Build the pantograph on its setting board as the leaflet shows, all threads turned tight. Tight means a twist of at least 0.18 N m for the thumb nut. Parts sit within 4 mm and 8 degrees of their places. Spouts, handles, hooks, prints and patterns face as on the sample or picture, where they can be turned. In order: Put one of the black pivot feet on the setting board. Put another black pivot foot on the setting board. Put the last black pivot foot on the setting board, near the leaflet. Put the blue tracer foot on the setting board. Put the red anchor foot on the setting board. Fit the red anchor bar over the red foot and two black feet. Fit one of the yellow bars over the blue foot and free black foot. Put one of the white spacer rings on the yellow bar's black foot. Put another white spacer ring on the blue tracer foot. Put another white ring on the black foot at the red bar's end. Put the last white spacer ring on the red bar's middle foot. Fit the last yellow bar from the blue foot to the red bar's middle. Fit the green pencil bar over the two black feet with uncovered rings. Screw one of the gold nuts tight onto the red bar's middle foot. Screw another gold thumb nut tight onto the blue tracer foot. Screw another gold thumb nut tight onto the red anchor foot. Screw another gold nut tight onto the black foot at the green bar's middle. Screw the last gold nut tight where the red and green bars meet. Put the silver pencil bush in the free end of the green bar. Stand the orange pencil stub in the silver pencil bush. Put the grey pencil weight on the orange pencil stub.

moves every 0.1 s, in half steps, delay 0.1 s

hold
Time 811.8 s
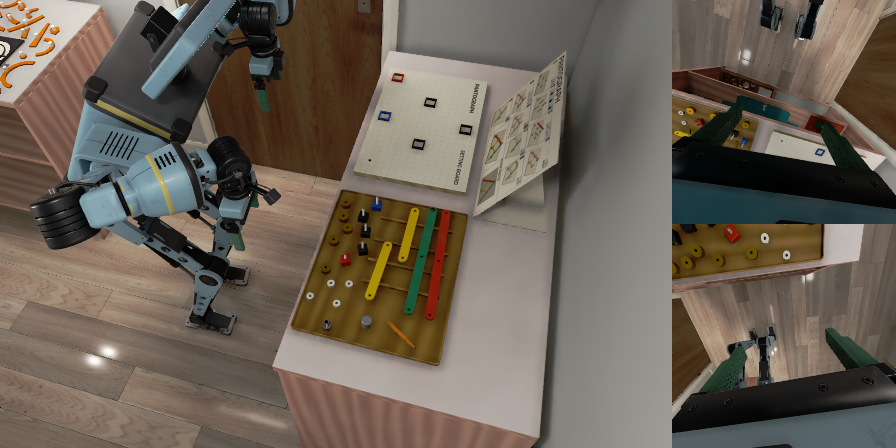C554 R440759437499600500482500402110e370703405 L450745532499600500518500598110e459706606

Le505508498
Le515524493
Le521534488
hold
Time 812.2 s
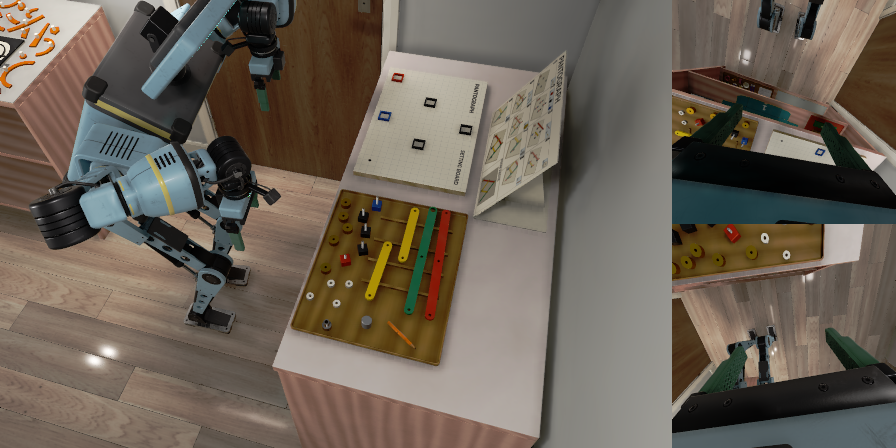C554 R440759437499600500482500402110e370703405 L450745532499600500518500598110e460708606

hold
hold
B501499498
B505497490
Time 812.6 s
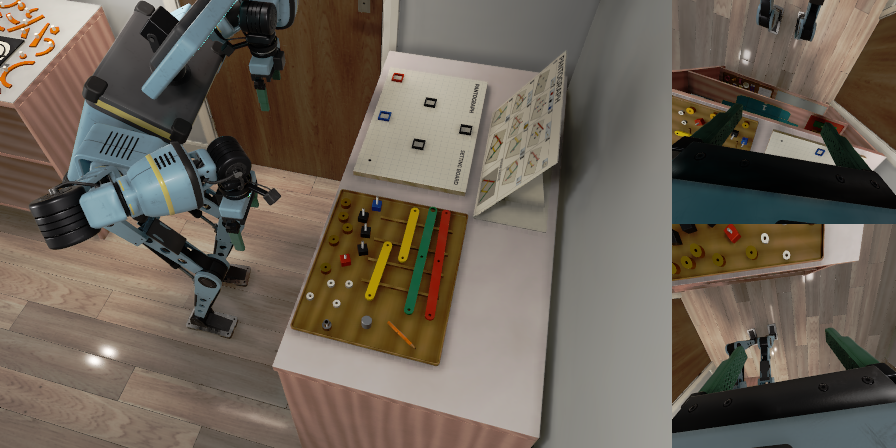C554 R440759437499600500481500402110e370703405 L450745532499600500518500598110e462711605

B512492476
B520487461
B527482448
B531478438
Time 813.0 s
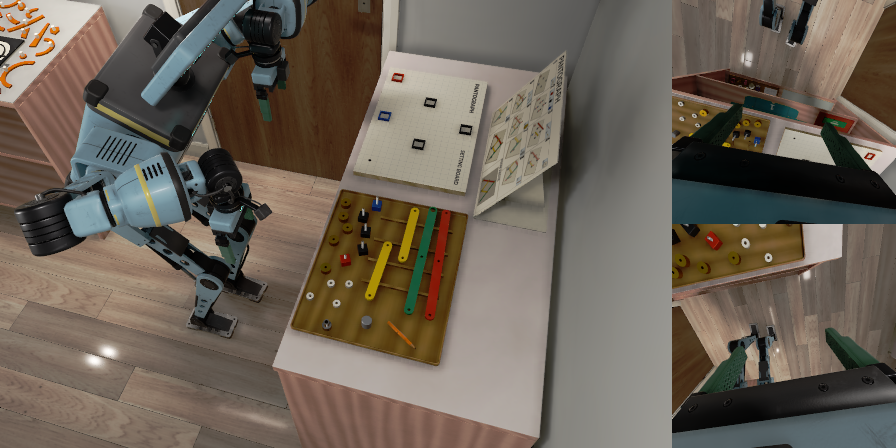C554 R436759426499600500473500404110e365703400 L455744519500600500526500597110e470711594

B534475432
B535474429
B535474429
B533476433
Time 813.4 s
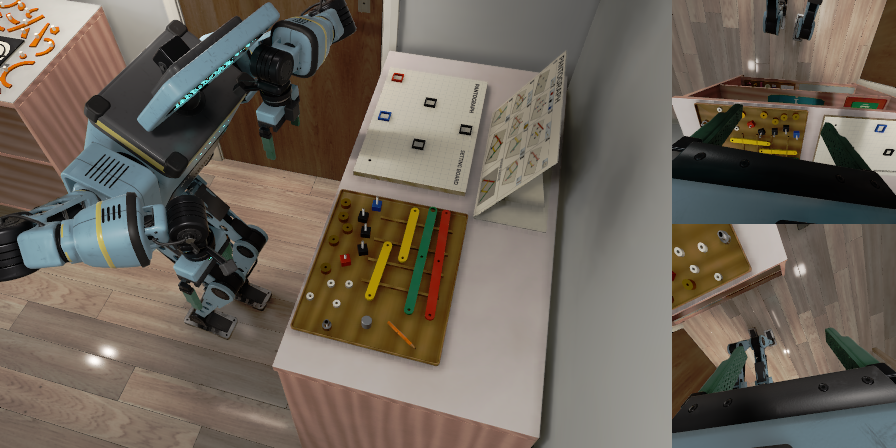C554 R423759398499600501454500411110e349703388 L461745485499600501546500589110e491711557

B530479439
B525483449
B518487463
B511492477
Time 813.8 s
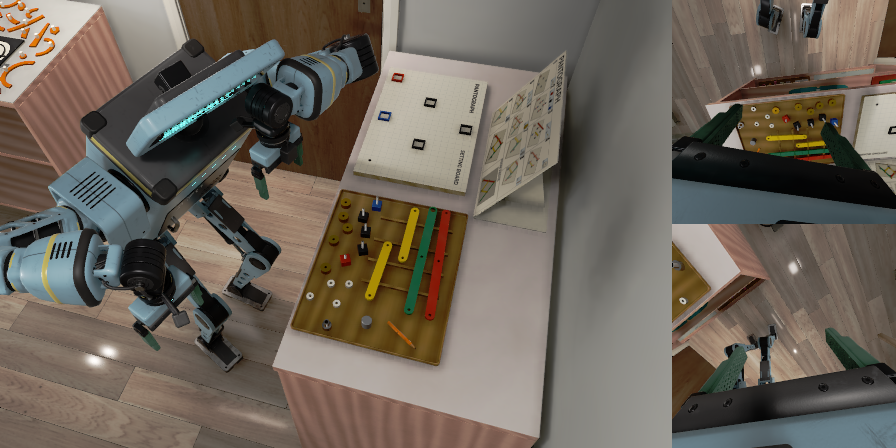C554 R408760377500600501439500421110e332703381 L460745457500600501560499580110e503711520

B504497491
hold
hold
hold
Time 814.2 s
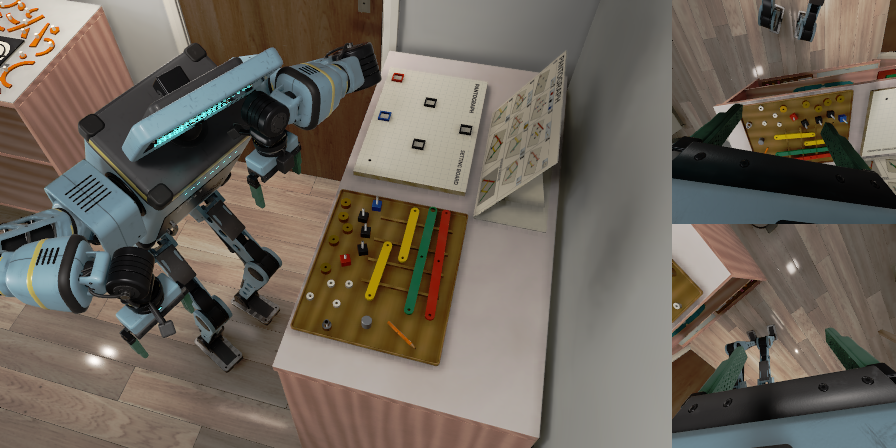C554 R405759375500600501437500422110e328703379 L459745453500600501562500578110e504711511

hold
hold
hold
L503500503500500500495
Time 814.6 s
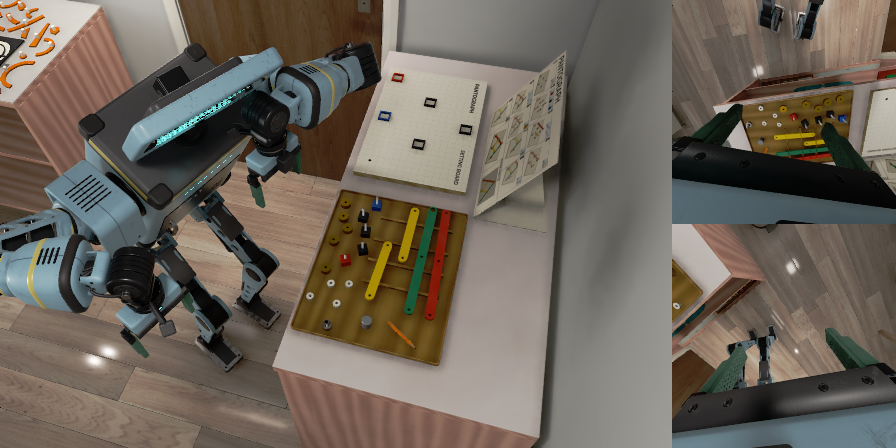C554 R405759375499600501437500422110e328703380 L459745453500600501562500578110e504711512

L523500513500496500500
L548498526500494500490
L573498541500490500500
L586500550500488500491e530520577
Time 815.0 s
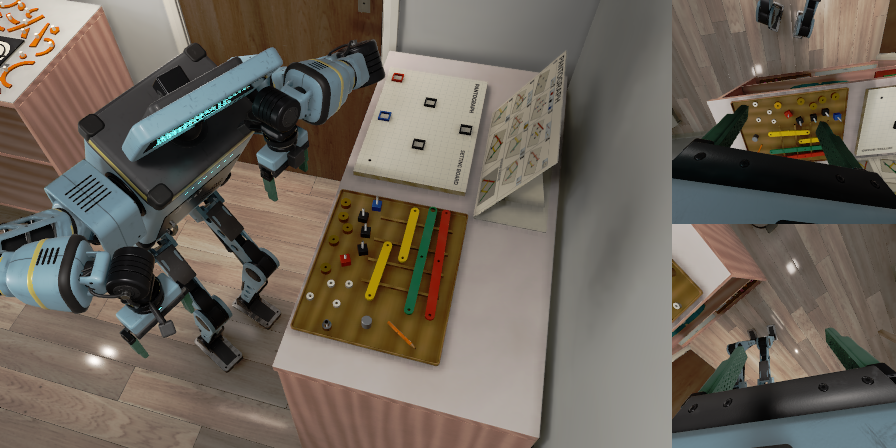C554 R405759375499600501437500422110e328703379 L466744457500600501560500580095e507712516

L593502554500488500500e528522582
L593504554500488500490e523526578
L588518551500488500500e516522580
L586534550503486499491e510520580
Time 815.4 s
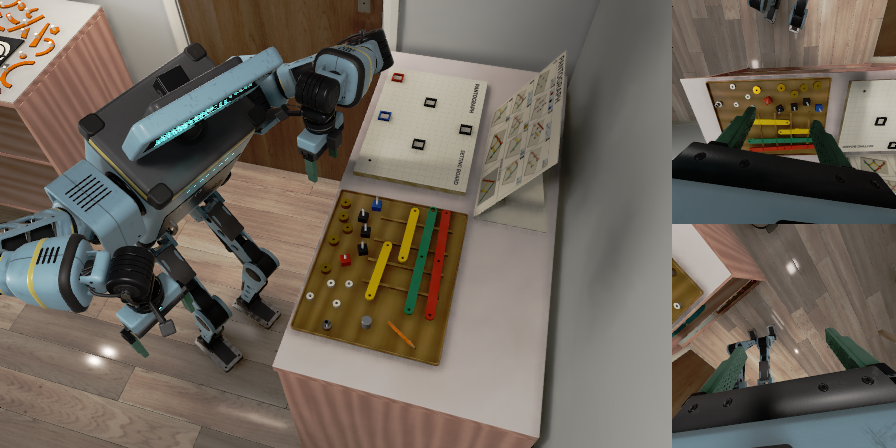C554 R405759375500600501437500422110e328703380 L486745469499600500552501585076e513718533

L574554541501488498500e510530567
L560574534500488500490e512546555
L546590527500488500500e511550546
L536596519500486500491e509550539
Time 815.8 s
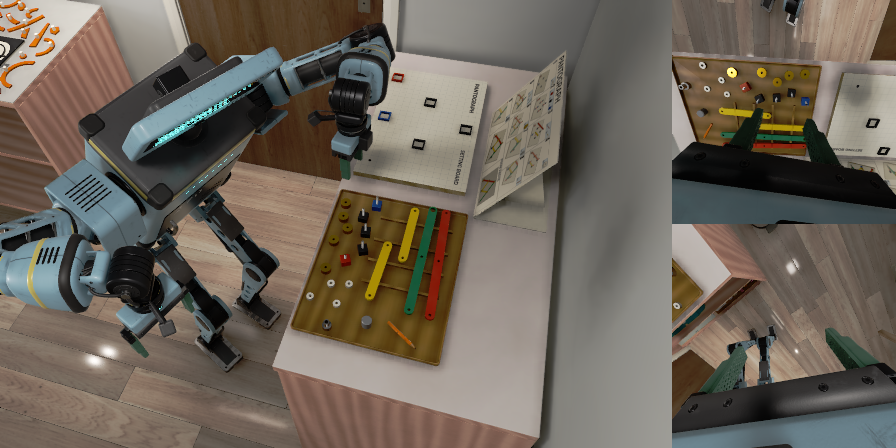C554 R405759375499600501437500422110e328703380 L502759478499600501543500590057e515725548

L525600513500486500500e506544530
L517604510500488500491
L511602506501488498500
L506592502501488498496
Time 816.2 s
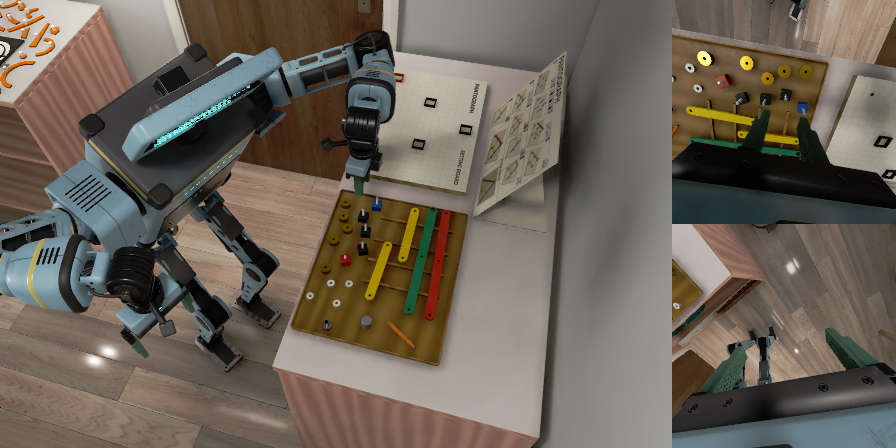C554 R405759375499600501437500422110e328703379 L507782481499600501534500594039e517735556

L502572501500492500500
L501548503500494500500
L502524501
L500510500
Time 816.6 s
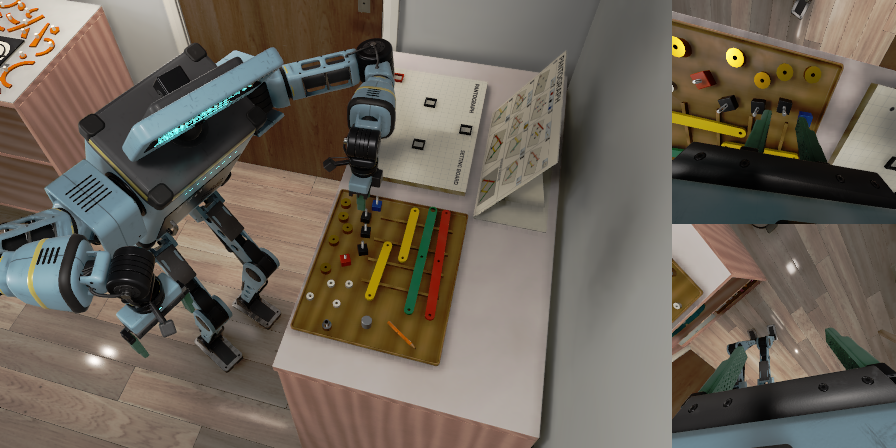C554 R405759375499600501437500422110e328703380 L507796481499600501529499596035e518743557

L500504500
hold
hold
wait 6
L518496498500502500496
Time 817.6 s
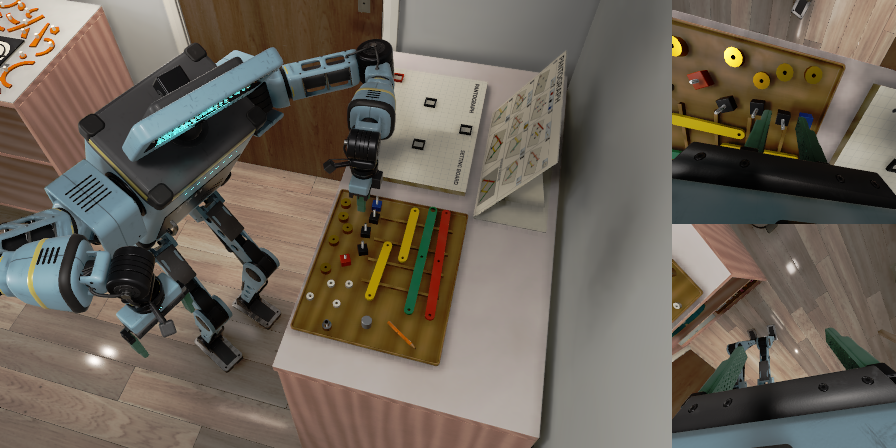C554 R405759375499600501437500422110e328703380 L507796481499600501529499596035e518743557

L534492495500504500494
L536496496
L525504496500502500500
L514506497
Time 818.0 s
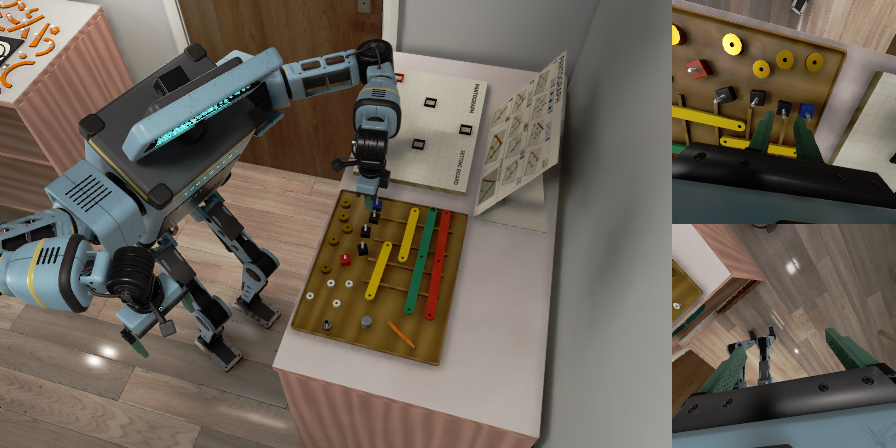C554 R405759375499600501437500422110e328703380 L513796480499600501530499595029e518743557

L504504499498500499500
L502502501
hold
hold
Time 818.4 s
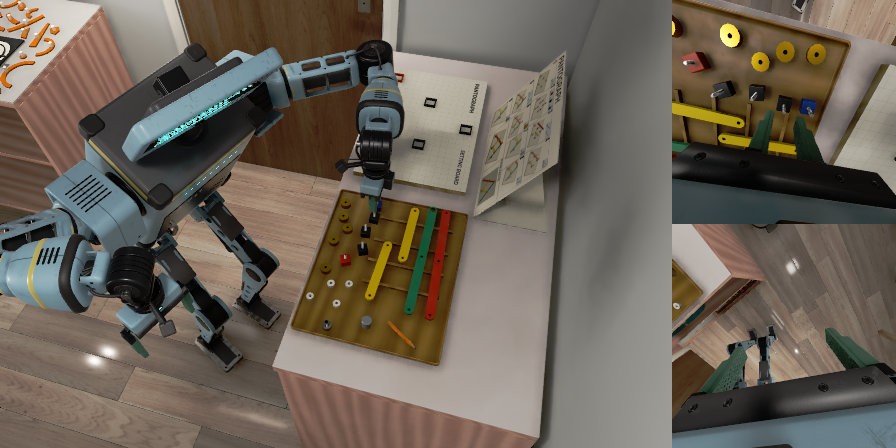C554 R405759375499600501437500422110e328703380 L514797480499600500531500595029e518744557

hold
hold
L498520499e500498500
L498538499
L500548500499500502500
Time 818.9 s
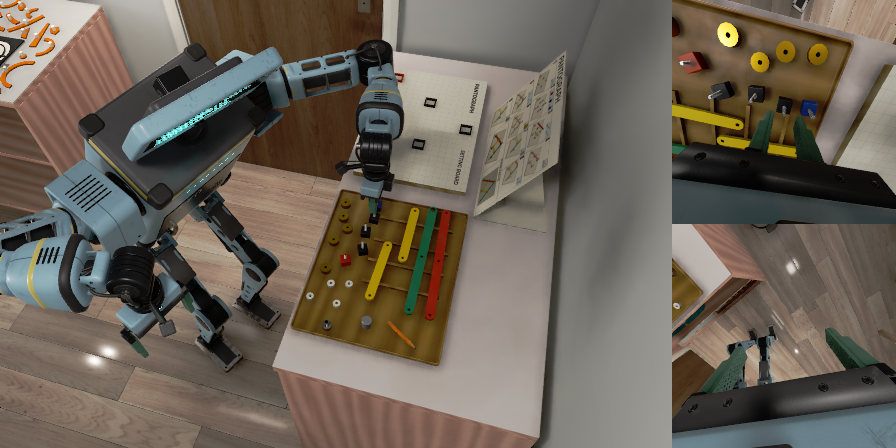C554 R405759375500600501437500422110e328703380 L514799480499600500531500595029e518744557

L500550500
L500544500
L500534500
L500520500
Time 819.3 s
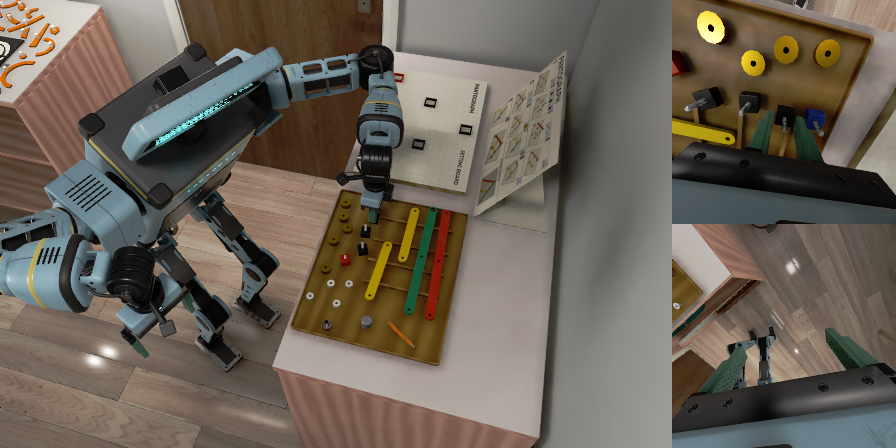C554 R405759375499600501437500422110e328703379 L514809480499600500531500595029e518748557

L500512500
hold
hold
L500500500500500500492
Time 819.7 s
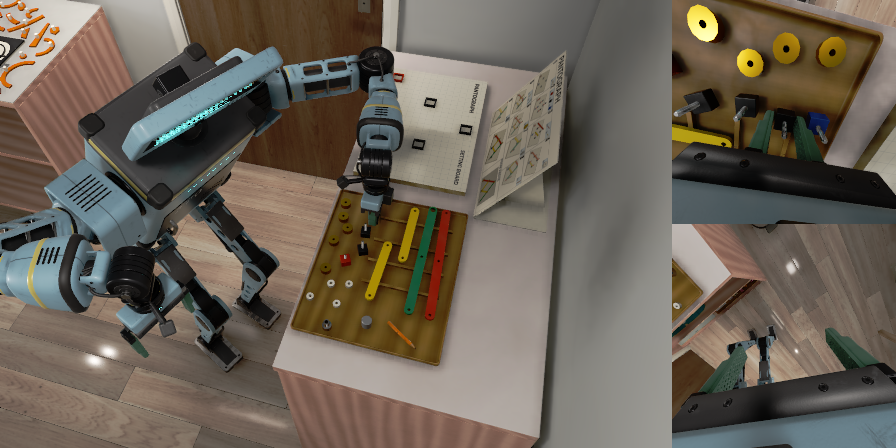C554 R405759375499600501437500422110e328703379 L514812480499600500531500595029e518749557

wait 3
L500500500500500500495
hold
hold
L500472500500500500504
L503442503
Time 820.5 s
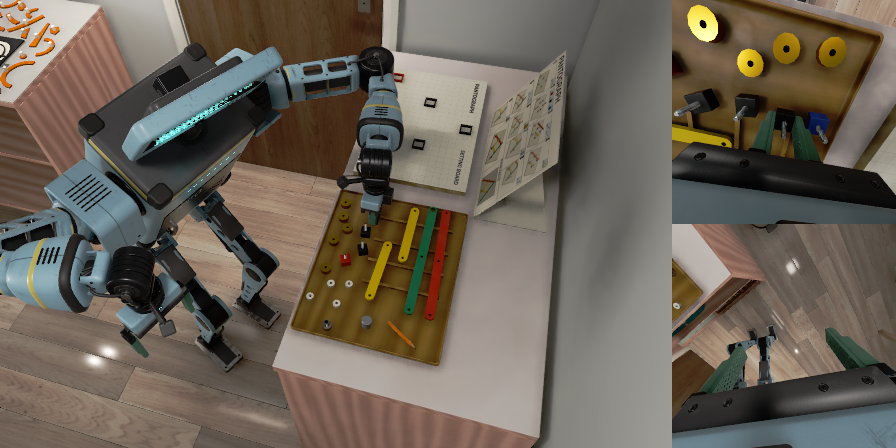C554 R405759375499600501437500422110e328703379 L514812480499600500531500595024e518749557

L512424521
L522422544
Re500502500 L536436566502498501500e480478561
L545458582e474486572
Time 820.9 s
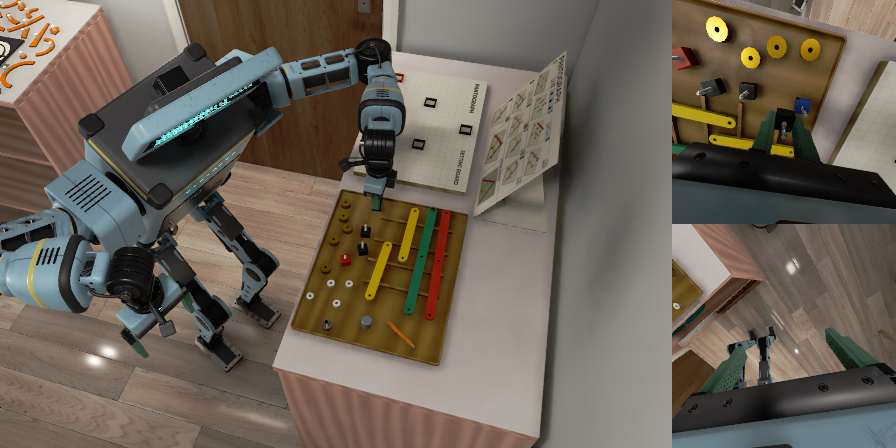C554 R405759375499600501437500422110e328703379 L517797485499600500531501595024e517744562

L551476590
L552488593
L552496593
L552498593501498498500
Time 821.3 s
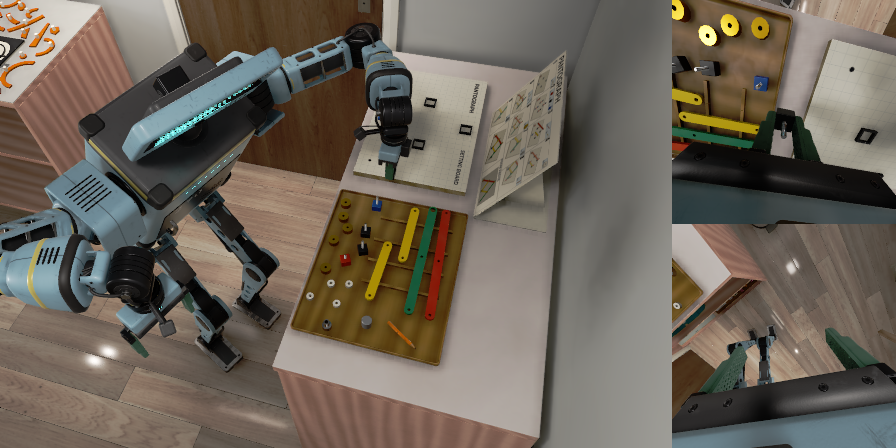C554 R405759375500600501437500422110e328703379 L527790504498600500530500595024e510744578

L551500595
L553504595
L554512594
L551520590
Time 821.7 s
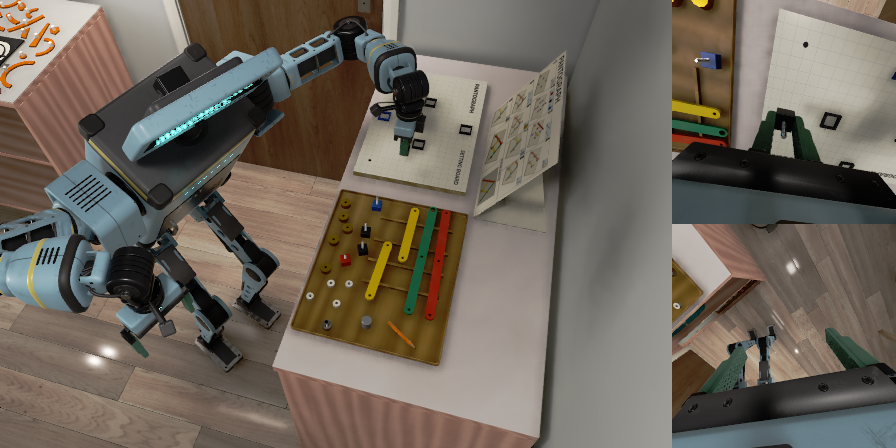C554 R405759375500600501437500422110e328703379 L538790525498600500529501596024e502747591

L548534585
L540546574
L526548547501498498500
L513542522
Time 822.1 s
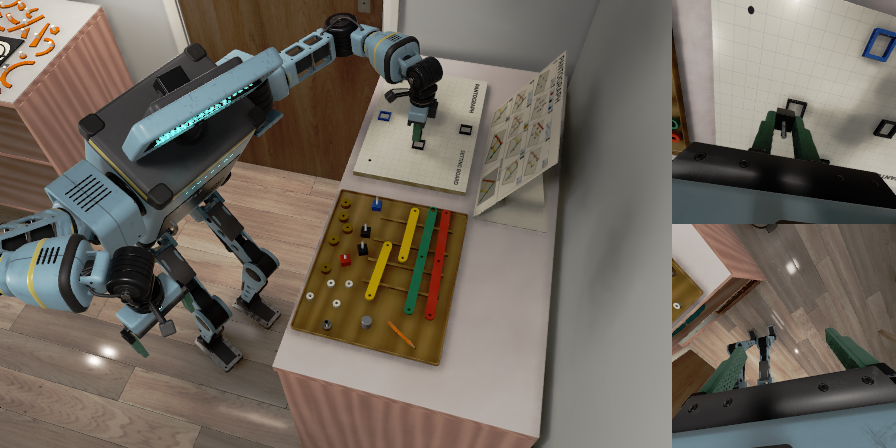C554 R405759375500600501437500422110e328703379 L548798543498600500529500596024e496750598

L506526508
L501512503
L498504499
hold
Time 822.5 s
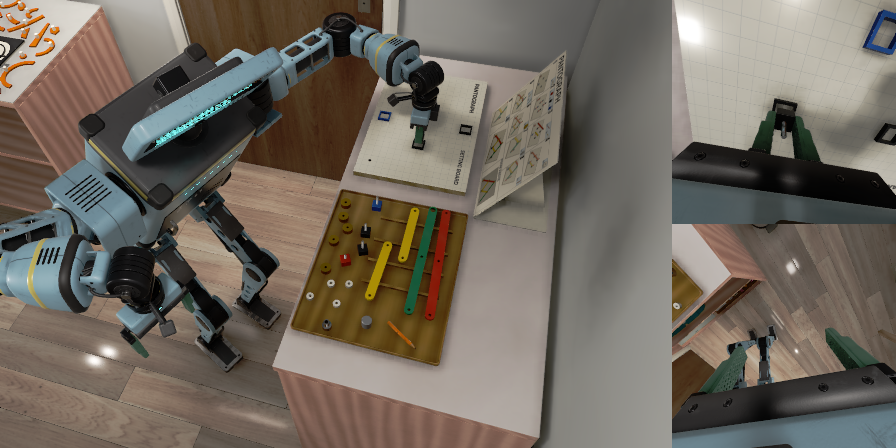C554 R405759375499600501437500422110e328703379 L550804546499600500528500596024e495750599

hold
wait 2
L501506498
L499512497
L498514499
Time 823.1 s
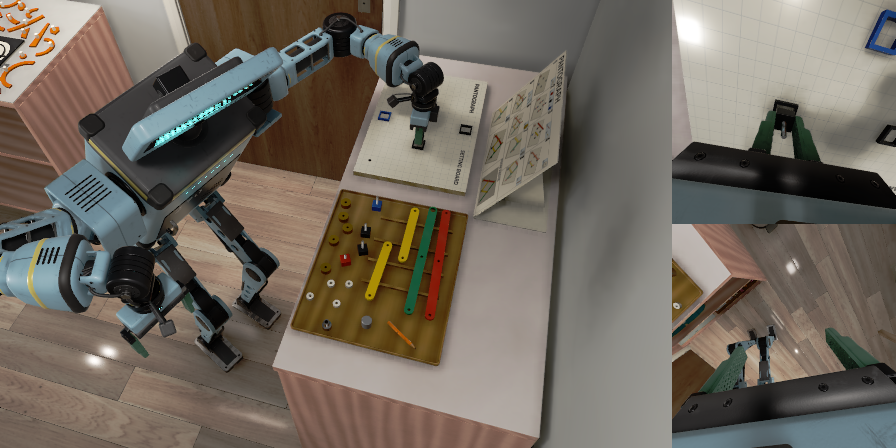C554 R405759375499600501437500422110e328703379 L550805546499600500528500596024e495750599

L500512500
L500510500
L500510500
hold
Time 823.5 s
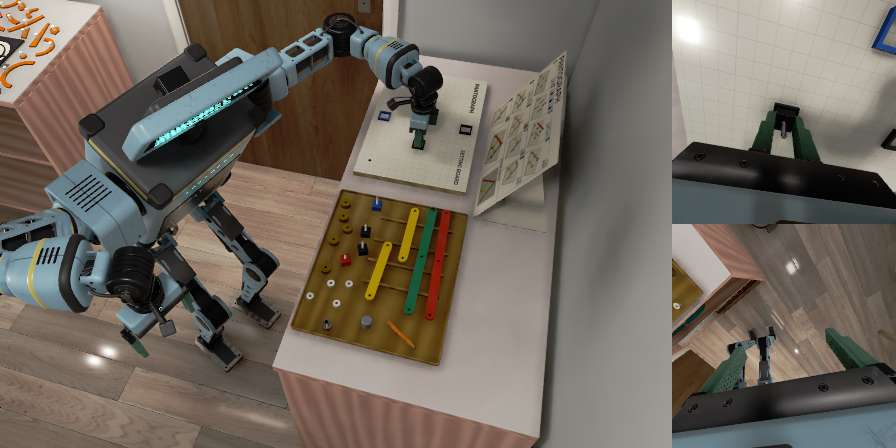C554 R405759375499600501437500422110e328703379 L550807546499600500528500596024e495751599

L500502500
hold
hold
L500500500499500502510
hold
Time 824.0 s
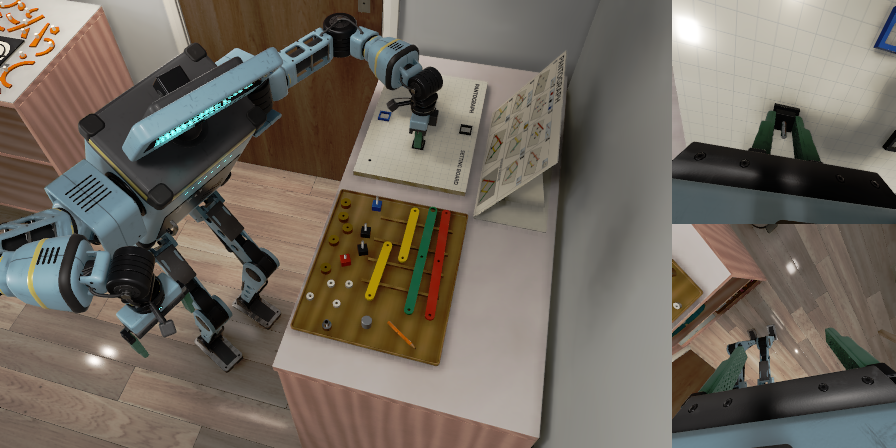C554 R405759375499600501437500422110e328703379 L550808546499600500528500596024e495751599

hold
hold
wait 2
L500472500
L499444497
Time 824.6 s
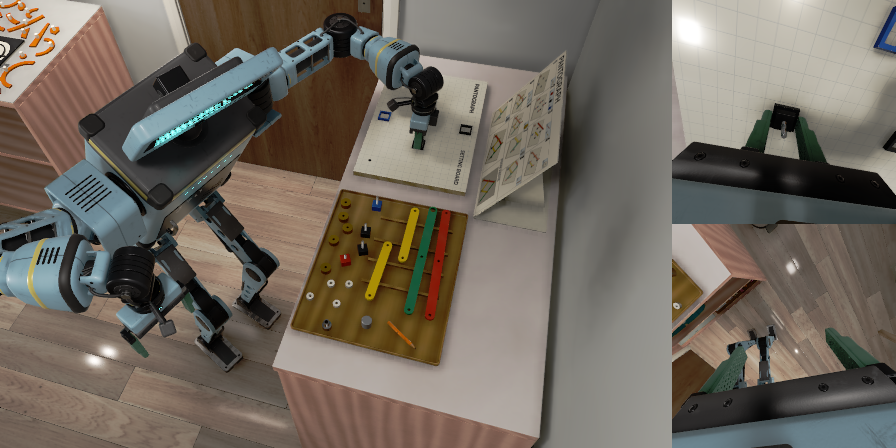C554 R405759375499600501437500422110e328703379 L550808546498600500528500596034e495751599

L493426489
L486426474
L471450445502498501500
L455480418502496501500
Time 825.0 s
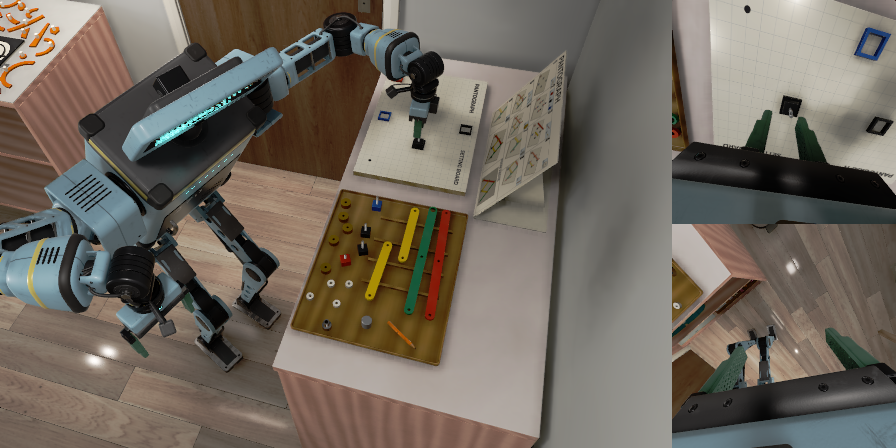C554 R405759375499600501437500422110e328703379 L548792542498600500528501596034e496749598

Re500500500 L449496405e529486466
L449500405500496500500
L449498405
L446502406499496502503
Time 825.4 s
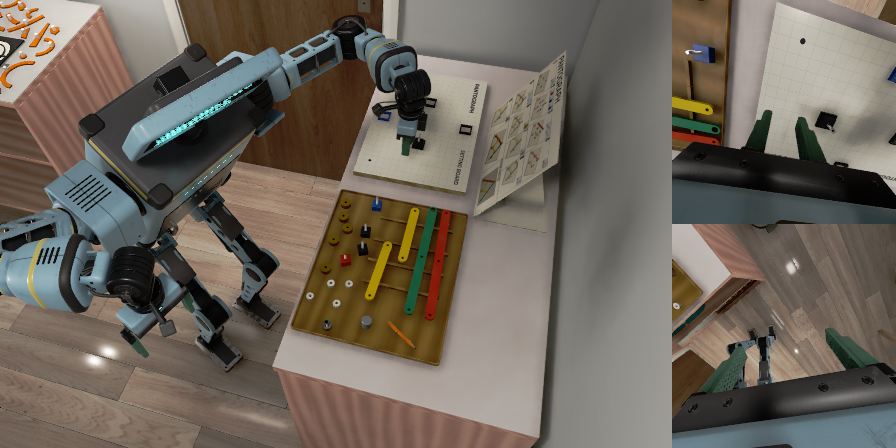C554 R405759375499600501437500422110e328703380 L537791521499600501525499597034e502747590

L447500405499496502500
L448500407500496500500e534486434
L448500407500496500500e533484431
L446500406e532486422
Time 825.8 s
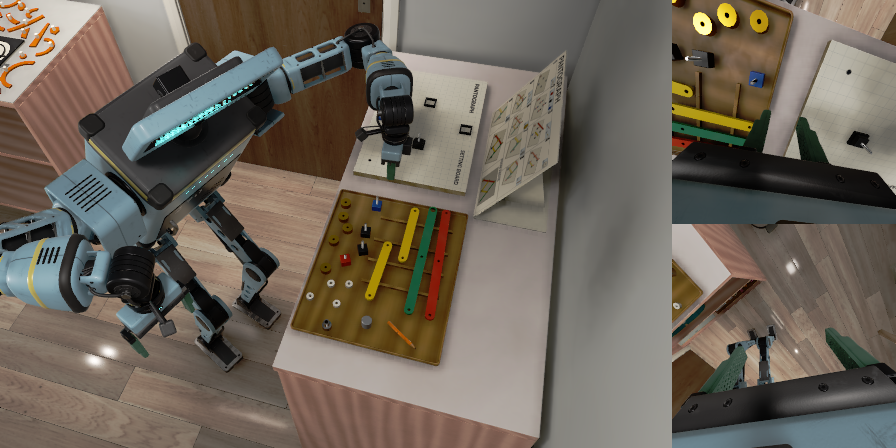C554 R405759375499600501437500422110e328703380 L526791501499600501522499597037e511744577

L448504407499496502500e528488415
L449510405e524486415
L451518410498496499500e520496414
L454526416498496499500e515502416
